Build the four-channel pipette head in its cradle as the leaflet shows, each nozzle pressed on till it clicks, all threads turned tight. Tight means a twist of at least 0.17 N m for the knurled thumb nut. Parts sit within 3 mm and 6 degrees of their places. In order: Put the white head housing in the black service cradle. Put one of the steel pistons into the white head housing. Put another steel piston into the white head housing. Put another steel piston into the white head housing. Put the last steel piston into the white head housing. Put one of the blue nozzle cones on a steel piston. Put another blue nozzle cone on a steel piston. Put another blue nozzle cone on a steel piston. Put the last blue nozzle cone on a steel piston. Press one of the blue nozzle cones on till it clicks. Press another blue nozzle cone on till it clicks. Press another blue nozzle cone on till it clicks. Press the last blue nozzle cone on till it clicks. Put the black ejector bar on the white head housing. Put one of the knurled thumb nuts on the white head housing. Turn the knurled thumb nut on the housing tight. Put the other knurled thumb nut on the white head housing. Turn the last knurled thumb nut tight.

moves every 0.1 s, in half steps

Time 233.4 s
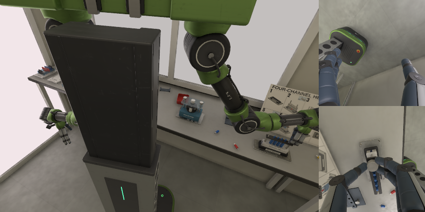C539 R689672400499600499441499419015t500483645i512515647m488515646e593619383 L354724445523597492470515594126t500575645i512426647m488426647e422637404

R500498500501588498500
R500498500500546497500
hold
hold
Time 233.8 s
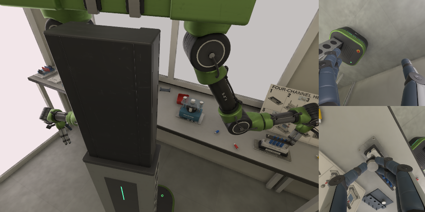C539 R689672401500600500414500448015t500483645i512515647m488515646e589622384 L354724445523597492470515594126t500575645i512426647m488426647e422637404

hold
R498496499500498500500t500512496i500490497m500491497
R498496499500488500500t500504499i500497499m500497499
R496496499500450500500t500499500i500501500m500501500
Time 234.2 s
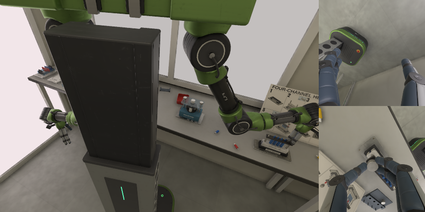C539 R689672401500600499417500445016t500482645i512516647m488516647e589622384 L354724445523597492470515594126t500575645i512426647m488426647e422637404

R496496499500408500500t500498500i500502500m500502500
R496498499500376500500t500497500i500503500m500503500
R498498499502366501500t500497500i500503500m500504500
R498498499503362500500
